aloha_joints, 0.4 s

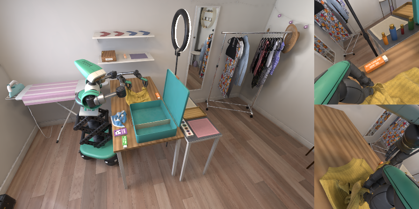R joints 109 -4 -87 90 59 -81 71, 464 209 949, 5 -1 -100, 91 40 4, 0, tips 10 44 121, 20 53 125, 2 53 128, -13 47 121, -27 49 109. L joints 95 45 -71 80 68 -66 38, 686 206 944, 1 -16 -99, -100 1 -1, 0, tips 17 -41 125, 24 -54 127, 8 -51 126, -13 -47 121, -28 -49 109. Torso joints 177. Base. Camera 339 -1525 1895, 23 78 -58, 96 -27 2
[1.653, 0.779, -1.244, 1.396, 1.188, -1.158, 0.656, 0.00, 0.017, -0.041, 0.125, 0.024, -0.054, 0.127, 0.008, -0.051, 0.126, -0.013, -0.047, 0.121, -0.028, -0.049, 0.109, 1.894, -0.063, -1.517, 1.567, 1.029, -1.414, 1.247, 0.00, 0.010, 0.044, 0.121, 0.020, 0.053, 0.125, 0.002, 0.053, 0.128, -0.013, 0.047, 0.121, -0.027, 0.049, 0.109, 0.177, 0.000, 0.000, 0.000]

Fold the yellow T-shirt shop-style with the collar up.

[1.746, 0.694, -1.253, 1.405, 1.140, -1.275, 0.681, 0.00, 0.020, -0.081, 0.102, 0.018, -0.027, 0.114, 0.005, -0.039, 0.119, -0.013, -0.047, 0.122, -0.028, -0.050, 0.109, 2.057, -0.054, -1.519, 1.610, 1.148, -1.573, 1.315, 0.00, 0.020, 0.074, 0.104, 0.020, 0.033, 0.115, 0.006, 0.035, 0.118, -0.013, 0.047, 0.121, -0.027, 0.049, 0.109, 0.176, 0.000, 0.000, 0.000]
